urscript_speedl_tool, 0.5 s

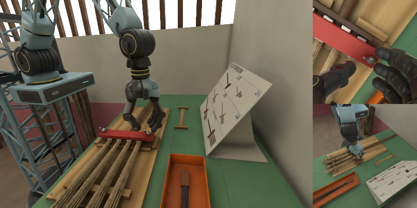R -60 282 486, -1 100 0, 96 1 29, 28, tips 0 -27 176, 30 25 178, 0 25 178, -30 25 178. Base. Camera 377, -2 39 92, 100 6 0

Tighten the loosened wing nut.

speedl(in_tool([0.003, 0.019, 0.000, 0.00, -0.02, -0.75]), a=5)
rq_move(208)
set_thumb([0.000, 0.000, 0.000])
set_index([0.000, 0.000, 0.000])
set_middle([0.000, 0.000, 0.000])
set_ring([0.000, 0.000, 0.000])
set_base([0.000, 0.000, 0.000])
